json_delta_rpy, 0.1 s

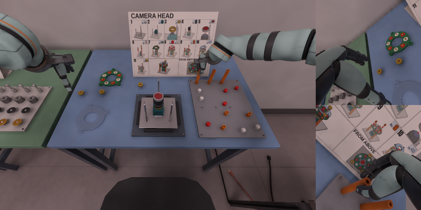R 631 -203 84, 0 0 -100, 100 0 0, 14, tips 13 25 104, 20 51 105, 6 51 105. L 447 285 206, 0 0 -100, -94 -34 0, 81, tips 13 10 103, 18 -89 104, 3 -90 105. Base. Head 0 48. Camera 132 0 508, 58 0 -82, 0 -100 0

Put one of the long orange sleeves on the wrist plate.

{"right": {"grip": 0.07, "index": {"index_x": 0.0, "index_y": -1.4, "index_z": 0.0}, "middle": {"middle_x": 0.0, "middle_y": -1.3, "middle_z": 0.0}}}
